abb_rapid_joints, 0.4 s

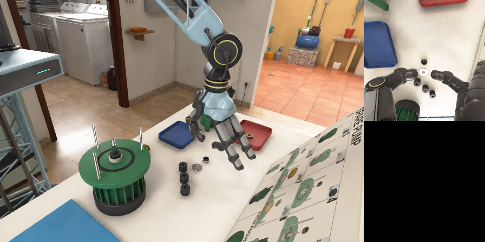R joints 5 50 23 89 -24 47 50, 791 132 71, -2 0 -100, 92 -39 -1, 28, tips 0 -27 158, 30 123 158, 0 25 160, -30 122 160. Torso joints 565. Base. Camera 897 -412 467, -29 81 -51, 94 35 3
MoveAbsJ [4.9,49.6,22.7,88.9,-23.5,47.3,49.9], vmax, fine, tool0;
g_MoveTo 28.2;
Set_thumb [0.0,-26.9,157.8];
Set_index [30.3,123.5,158.2];
Set_middle [0.0,24.6,160.2];
Set_ring [-30.3,121.6,159.8];
Set_torso [564.6];
Set_base [0.0,0.0,0.0];

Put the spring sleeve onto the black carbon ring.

MoveAbsJ [4.3,51.1,21.9,89.0,-24.1,44.8,50.2], vmax, fine, tool0;
Set_thumb [0.0,-27.5,157.8];
Set_index [30.3,125.6,156.7];
Set_middle [0.0,24.0,160.0];
Set_ring [-30.3,125.4,156.0];
